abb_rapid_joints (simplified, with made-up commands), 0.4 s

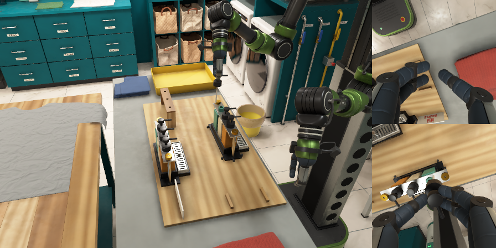R joints -9 12 115 37 -105 131, 506 -86 296, 0 -1 -100, -25 -97 1, 15, tips 0 -17 145, 12 15 146, -12 15 147. L joints 25 -3 117 -23 -84 -143, 420 422 200, -1 -4 -100, 41 91 -4, 13, tips 0 15 146, 12 -15 147, -12 -15 146. Torso joints 838. Base. Camera 856 943 835, -16 -79 -59, -98 21 -1
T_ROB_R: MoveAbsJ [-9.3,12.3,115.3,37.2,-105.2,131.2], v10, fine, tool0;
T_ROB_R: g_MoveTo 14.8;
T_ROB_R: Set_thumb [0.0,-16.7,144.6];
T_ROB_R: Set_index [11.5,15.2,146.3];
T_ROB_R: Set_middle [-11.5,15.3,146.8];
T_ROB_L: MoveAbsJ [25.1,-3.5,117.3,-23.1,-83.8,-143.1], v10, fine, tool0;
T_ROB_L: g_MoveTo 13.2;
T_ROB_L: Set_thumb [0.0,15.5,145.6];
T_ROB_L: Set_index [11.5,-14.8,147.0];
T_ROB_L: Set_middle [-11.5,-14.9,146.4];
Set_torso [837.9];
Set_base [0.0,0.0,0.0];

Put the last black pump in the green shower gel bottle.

T_ROB_R: MoveAbsJ [-12.6,10.5,117.1,36.1,-103.8,133.7], v80, fine, tool0;
T_ROB_R: g_MoveTo 0.5;
T_ROB_R: Set_thumb [0.0,-9.3,142.0];
T_ROB_R: Set_index [11.5,9.9,144.8];
T_ROB_R: Set_middle [-11.5,8.7,144.6];
T_ROB_L: Set_thumb [0.0,15.7,145.6];
T_ROB_L: Set_index [11.5,-14.5,147.3];
T_ROB_L: Set_middle [-11.5,-14.7,147.1];
